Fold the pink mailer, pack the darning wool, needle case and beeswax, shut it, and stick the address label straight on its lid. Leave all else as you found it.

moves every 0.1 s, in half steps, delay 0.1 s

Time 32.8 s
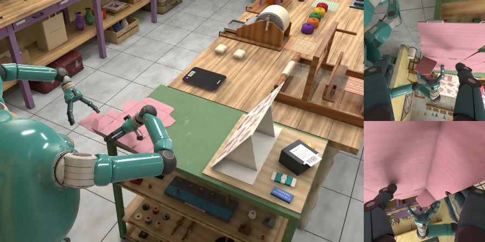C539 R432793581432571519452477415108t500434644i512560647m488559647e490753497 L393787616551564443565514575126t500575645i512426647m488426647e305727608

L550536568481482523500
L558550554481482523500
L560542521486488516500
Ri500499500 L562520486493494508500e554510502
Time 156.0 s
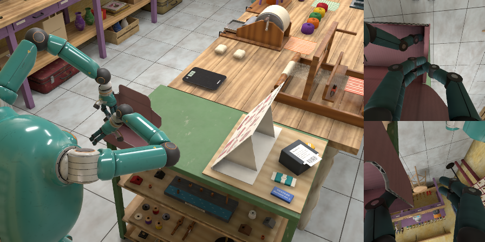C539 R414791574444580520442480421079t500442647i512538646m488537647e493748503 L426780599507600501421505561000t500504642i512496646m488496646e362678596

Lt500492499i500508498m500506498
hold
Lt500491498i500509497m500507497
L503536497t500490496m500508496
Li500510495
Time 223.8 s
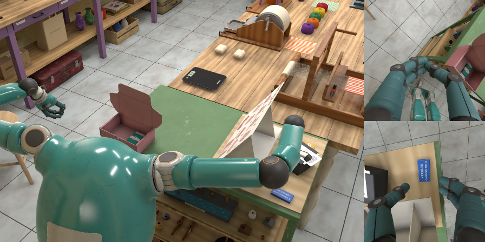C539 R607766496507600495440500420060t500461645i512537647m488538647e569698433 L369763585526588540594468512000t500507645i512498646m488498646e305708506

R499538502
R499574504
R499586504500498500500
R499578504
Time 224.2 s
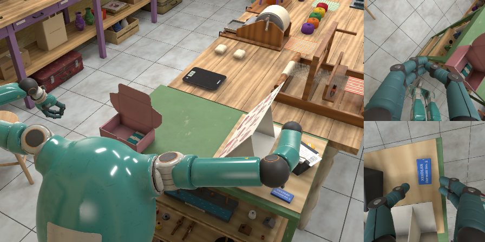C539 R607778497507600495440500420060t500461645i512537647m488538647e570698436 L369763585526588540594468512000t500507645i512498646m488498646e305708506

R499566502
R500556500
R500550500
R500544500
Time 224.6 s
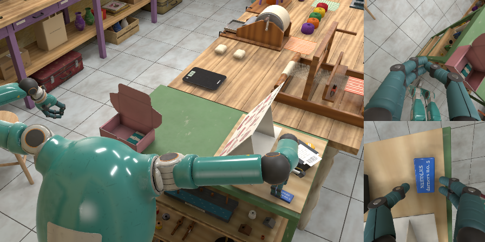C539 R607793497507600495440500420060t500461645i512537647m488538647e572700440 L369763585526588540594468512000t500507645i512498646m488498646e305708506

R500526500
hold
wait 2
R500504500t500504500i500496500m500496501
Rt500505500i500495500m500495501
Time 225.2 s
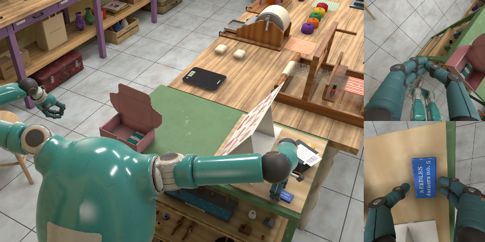C539 R607794497507600495440500420059t500461645i512537647m488537646e572701442 L369763585526588540594468512000t500507645i512498646m488498646e305707506

Rt500505500i500495500
Rt500505500i500495500m500495500
Rt500505500i500495500m500495500
Rt500505500i500495500
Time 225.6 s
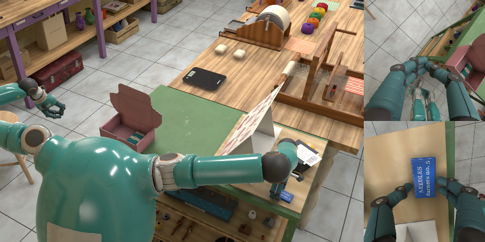C539 R607794497506600494440499420048t500468646i512530647m488536646e572701442 L369763585526588540594468512000t500507645i512498646m488498646e305707506

Rt500505500i500495500
Rt500505500i500495500
Rt500499500i500499500
Rt500502499i500497499m500498500
Rt500507498i500493498m500494499
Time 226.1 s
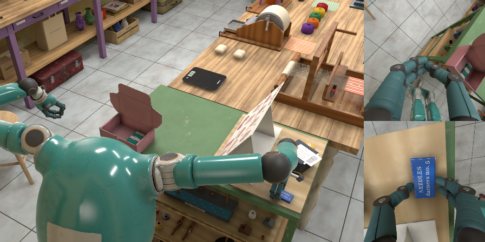C539 R607794497506600494440499420046t500469646i512529647m488536646e572701442 L369763585526588540594467512000t500507645i512498646m488498646e305708506

Rt500513497i500490498m500491499
Rt500514496i500489497m500489499
Rt500513496i500488497
Rt500513497i500485497m500494500
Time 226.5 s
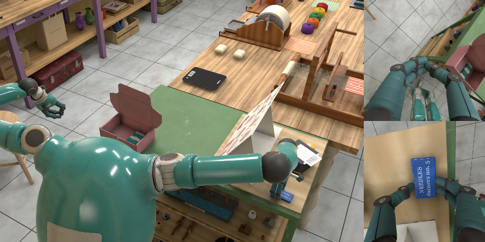C539 R607794497507600495440500420040t500473645i512529647m488531646e572701442 L369763585526588540594468512000t500507645i512498646m488498646e305708506

hold
hold
hold
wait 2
R502458501
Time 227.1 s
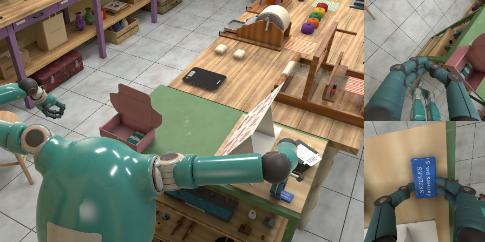C539 R607794497507600495440500420040t500473645i512529647m488531646e572701442 L369763585526588540594467512000t500507645i512498646m488498646e305708506

R500412500
R498390499501498498500e486490461
R495390502
R489392509503494497500
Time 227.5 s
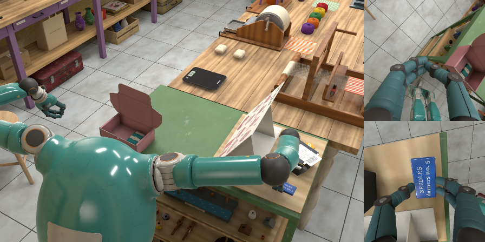C539 R607777497508600495441501419040t500473645i512529647m488531646e570699435 L369763585526588540594468512000t500507645i512498646m488498646e305708506

R481394512506492496500
R468402519509486493500
R457406525512482489500
R450408529515478486500e493504478
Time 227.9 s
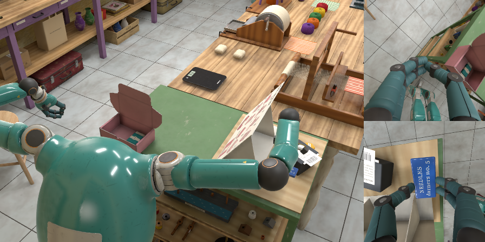C539 R602754501513599502448508415040t500473645i512529647m488531646e567697429 L369763585526588540594468512000t500507645i512498646m488498646e305708506

R447412532515478486500
R446416534517478487500
R441420537515476486500
R434426538513476486500
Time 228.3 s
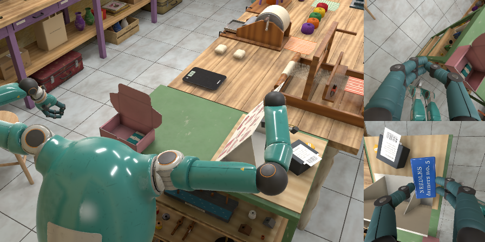C539 R590735508522596517464524410040t500473645i512529647m488531646e566697427 L369763585526588540594468512000t500507645i512498646m488498646e305708506

R426436542513476487500
R419448546510478491500
R413462548505478491500
R409476549501480492500
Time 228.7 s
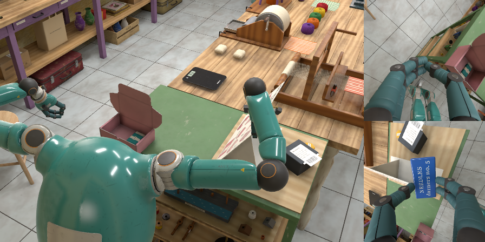C539 R574722518527592528483533407040t500473645i512529647m488531646e569696435 L369763585525588540594468512000t500507645i512498646m488498646e305708506

R406488550500482494500
R406496550498482495500
R405500550498482495500e507488597
R403504547496482494500e500484597
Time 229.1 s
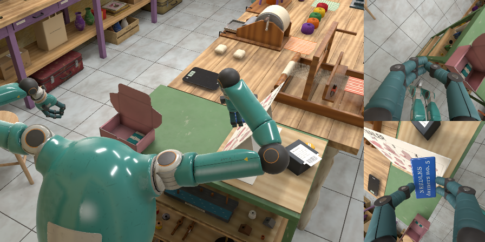C539 R551720531528591531499533406040t500473645i512529647m488531646e572694453 L369763585525588540594468512000t500507645i512498646m488498646e305708506

R402508544495478496500
R400514537493474495500
R399518535491472495500
R401522529489468496500
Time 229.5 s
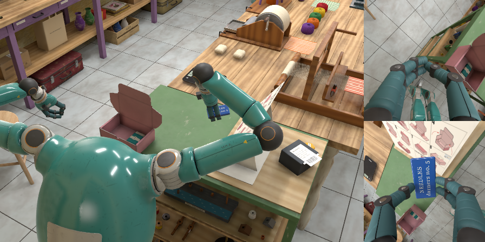C539 R533722539526591532515529405040t500473645i512529647m488531646e569691475 L369763585525588540594468512000t500507645i512498646m488498646e305708506

R403526524488466498500e467492588
R409530519488466498500e465490577
R413532514486464497500
R415532513486464497500
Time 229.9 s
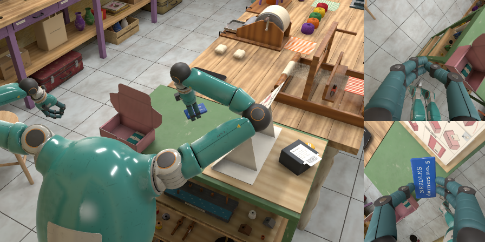C539 R512728544521593529539519410040t500473645i512529647m488531646e562689493 L369763585525588540594468512000t500507645i512498646m488498646e305708506

R417534514488466498500
R418532512488466498500
R416534511486464497500
R413534514486464497500
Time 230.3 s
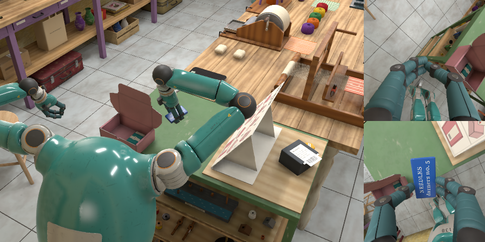C539 R494735547516596524562509422040t500473645i512529647m488531646e552691509 L369763585525588540594468512000t500507645i512498646m488498646e305708506

R408536521487466500500
R407538529487472500500e427514566
R409538538489476501500e422514560
R412536546491482501500
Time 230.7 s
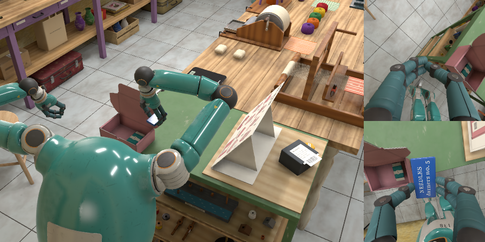C539 R474743552512598517578501438040t500473645i512529647m488531646e536695524 L369763585525588540594468512000t500507645i512498646m488498646e305708506

R414536553492488504500
R417536562494496504500
R422536566494500504500
R422536566496500505500
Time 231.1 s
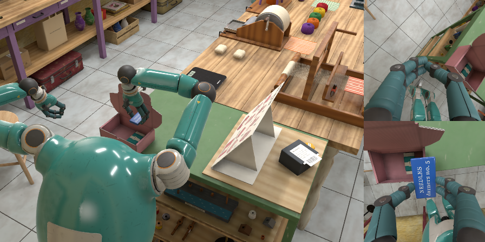C539 R453752566509599511582499443040t500473645i512529647m488531646e518700534 L369763585525588540594468512000t500507645i512498646m488498646e305708506

R422536566496500505500
R424538567496500505500
R430544567496500505500
R453564558
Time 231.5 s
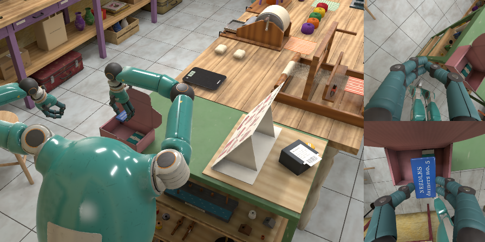C539 R438761580506600507583499444040t500473645i512529647m488531646e499707539 L369763585525588540594468512000t500507645i512498646m488498646e305708506

R476580545
R493556525
R499518510
hold
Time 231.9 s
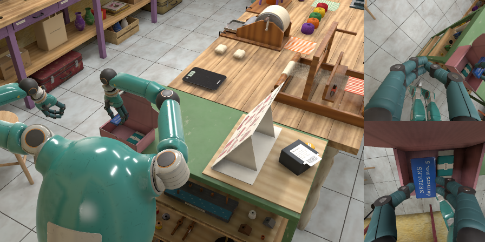C539 R434772586505600507583499444040t500473645i512529647m488531646e492713540 L369763585525588540594468512000t500507645i512498646m488498646e305708506

hold
R499542497
R497582497
R497586497499498502500
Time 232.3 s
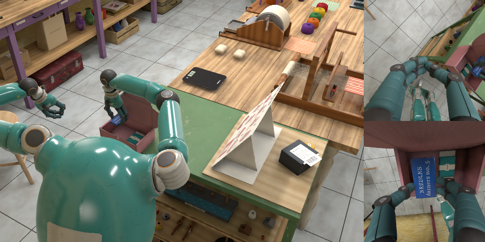C539 R434778586505600507582500443040t500473645i512529647m488531646e493718540 L369763585526588540594468512000t500507645i512498646m488498646e305708506

R496568499
R498560499
R500554500
R500532500
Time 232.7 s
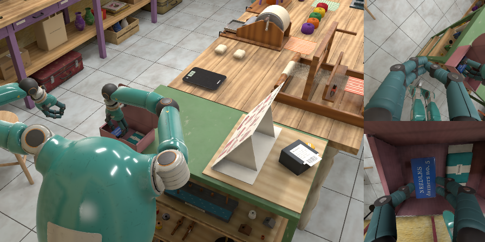C539 R433793586505600507583500444040t500473645i512529647m488531646e492726540 L369763585526588540594468512000t500507645i512498646m488498646e305708506

R500512500
hold
hold
Rt500509497i500488497m500496499
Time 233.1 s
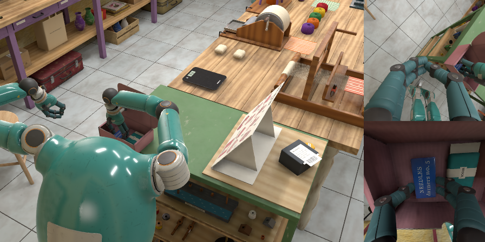C539 R433796586504600507583500444040t500472645i512529647m488531646e492727540 L369763585526588540594468512000t500507645i512498646m488498646e305708506

Rt500503499i500496499m500499500
Rt500499500i500501500m500501500
Rt500498500i500502500m500502500
Rt500497500i500503500m500504500
Rt500497500i500503500m500504500
Rt500497500i500503500m500502500
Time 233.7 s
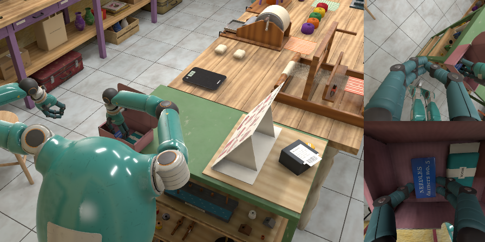C539 R433796586504600507583500444046t500470645i512532647m488533646e492727540 L369763585526588540594468512000t500507645i512498646m488498646e305708506

Rm500499500
Rt500498500
hold
hold
Rm500499500
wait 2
R498456495501500498500t500491500i500506500m500506500
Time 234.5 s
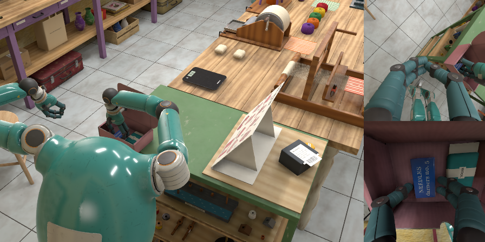C539 R433796586504600507583500444049t500467645i512534647m488533646e492726540 L369763585526588540594468512000t500507645i512498646m488498646e305708506

R497412490503500497500t500489499
R495392490506500496500t500493500m500506500
R498398487t500498500
R512404477503500497500
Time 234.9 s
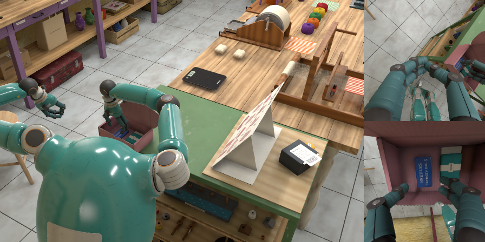C539 R433778584507599510583500444063t500458645i512539647m488538646e493714540 L369763585526588540594468512000t500507645i512498646m488498646e305708506

R533412467503500497500
R552430453503500497500t500501500
R568448443503500497500i500500499
R574458439
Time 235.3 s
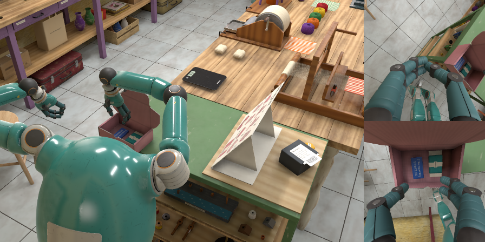C539 R441761576508599513583500444063t500459645i512540647m488539646e507704538 L369763585526588540594467512000t500507645i512498646m488498646e305708506

R577460438501502498500
R577460438501502496500
R576460439501500496500
R579458443501500496500
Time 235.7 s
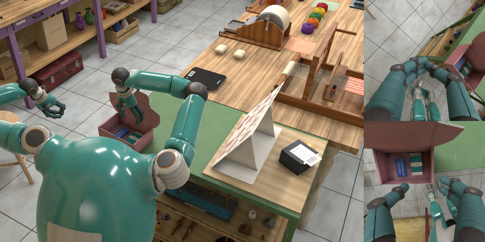C539 R457752562510598516583501444063t500459645i512540646m488539646e525698531 L369763585526588540594467512000t500507645i512498646m488498646e305708506

R584460453503500497500
R590460466503502497500
R594464480503502497500
R596466497506502496500
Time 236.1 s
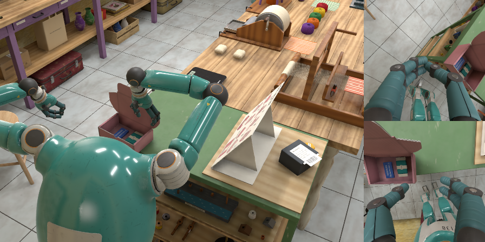C539 R475743553512597519582501443063t500459645i512540646m488539646e542694520 L369763585526588540594467512000t500507645i512498646m488498646e305708506

R598468511508502496500
R598468517508504494500e559492440
R598468521508504494500e556492437
R596470523508502494500
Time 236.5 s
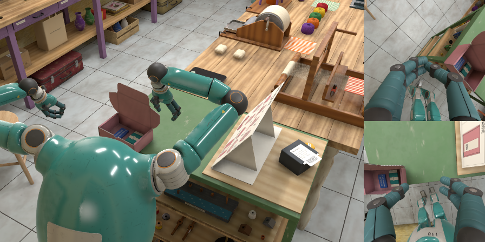C539 R497736555515596524581502442063t500459645i512540646m488539646e555693507 L369763585526588540594467512000t500507645i512498646m488498646e305708506

R596470523510502497500
R596470523510504497500
R598470523510504495500
R598470523508504494500
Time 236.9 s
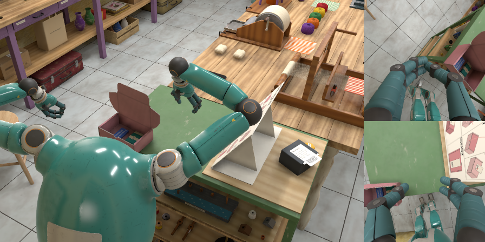C539 R518729560518594530580504440063t500459645i512540646m488539646e563694495 L369763585526588540594467512000t500507645i512498646m488498646e305708506

R599470519508504494500
R599472513510504497500
R601478503508504496500
R602482493508504496500e522502438
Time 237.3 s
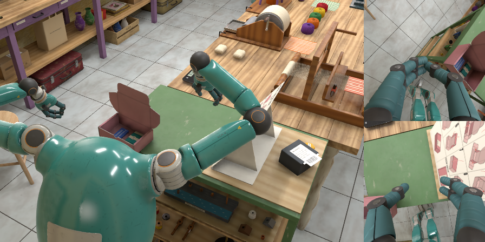C539 R542722563522591536578505438063t500459645i512540646m488539646e568695484 L369763585526588540594467512000t500507645i512498646m488498646e305708506

R601484484e519498433
R599488471504504499500
R596492461
R594498454502504501500
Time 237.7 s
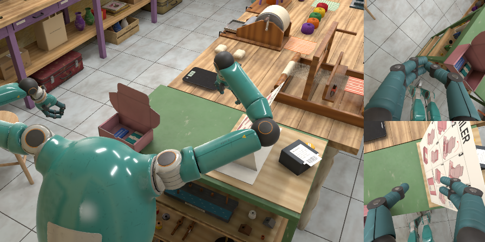C539 R561720558524589538577506437063t500459645i512540646m488539646e572696469 L369763585526588540594467512000t500507645i512498646m488498646e305708506

R591498451502504501500
R592500449502504501500
R592500449502504501500
R592500447500504500500
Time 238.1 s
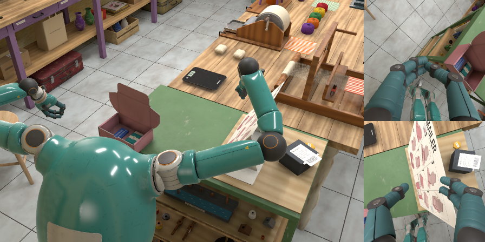C539 R584720546524589539575508434063t500459645i512540646m488539646e573696454 L369763585526588540594467512000t500507645i512498646m488498646e305708506

R585500451500504500500
R553500470
R518500489500502500500
hold
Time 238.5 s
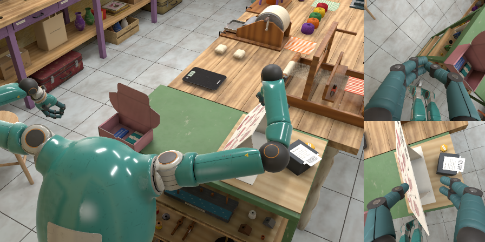C539 R596720538524589538574508433063t500459645i512540646m488539646e572696448 L369763585526588540594467512000t500507645i512498646m488498646e305708506

hold
hold
hold
B500499501
B499496503
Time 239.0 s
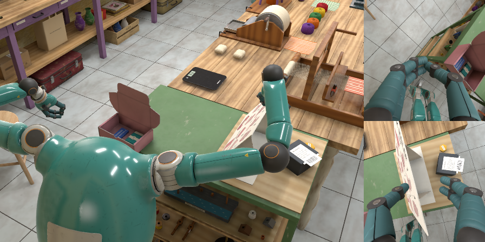C539 R595720538525589538574508433063t500459645i512540646m488539646e572696448 L369763585526588540594468512000t500507645i512498646m488498646e305708506

B498492505
B496488508
B495483512
B494479515
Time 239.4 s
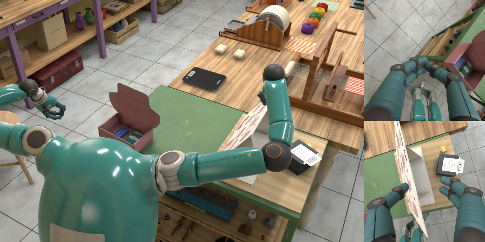C539 R598719540524589539575508435063t500459645i512540646m488539646e577696449 L371763581525588540594467514000t500507645i512498646m488498646e308708500

B493476517
B493472519
B492469521
B491467522
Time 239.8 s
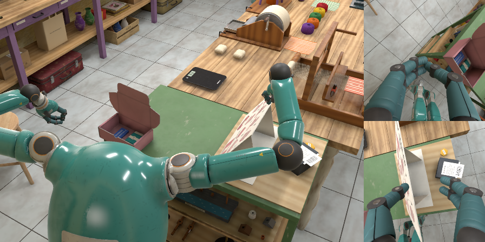C539 R603719542522589540578508438063t500459645i512540646m488539646e588696451 L374763572523588542593467518000t500507645i512498646m488498646e317708487

B490465524
B490463526
B490463526
B490462526
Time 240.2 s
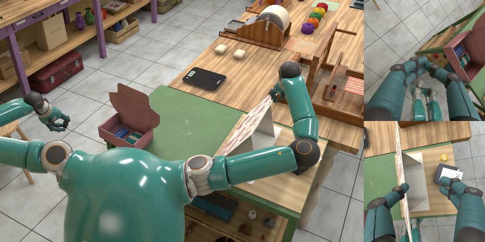C539 R610719546519589541583508444063t500459645i512540646m488539646e602696454 L380763559520588543591467525000t500507645i512498646m488498646e329708469

B490461527
B490461527
B490463526
B491464525
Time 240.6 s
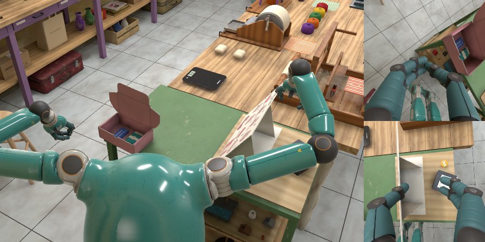C539 R618720552516589542587508451063t500459645i512540646m488539646e617696459 L387763546516588545589467532000t500507645i512498646m488498646e344708453

B491466524
B492468522
B492471520
B493474518
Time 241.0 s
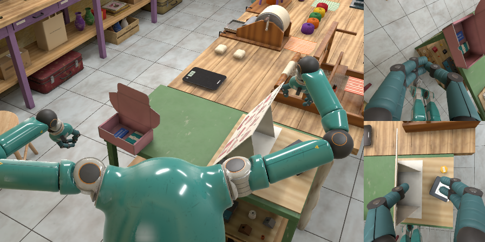C539 R624720557513589543590508457063t500459645i512540646m488539646e629696464 L394763536513588546586468538000t500507645i512498646m488498646e357708439

B494478515
B495482513
B496485510
B497489507
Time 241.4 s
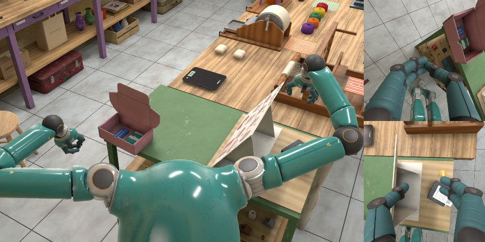C539 R628720561511589544592508461063t500459645i512540646m488539646e637696468 L399763529511588546585468542000t500507645i512498646m488498646e365708432

B498494504
hold
hold
hold
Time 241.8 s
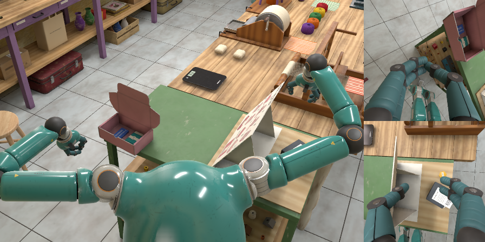C539 R629720561510589544592508462063t500459645i512540646m488539646e638696468 L401763527510588546584468543000t500507645i512498646m488498646e367708431

hold
hold
R522536503492508504500
R542572508483518507500
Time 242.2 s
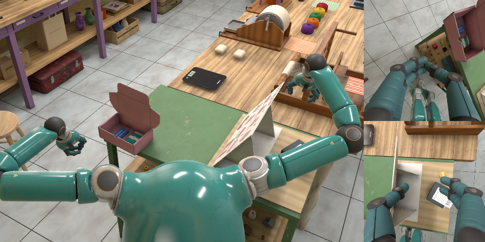C539 R629720561510589544592508462063t500459645i512540646m488539646e638696468 L401763527510588546584468543000t500507645i512498646m488498646e367708431

R551588511480522508500
R552586509481522506500
R552584509481520506500
R550586509480520508500
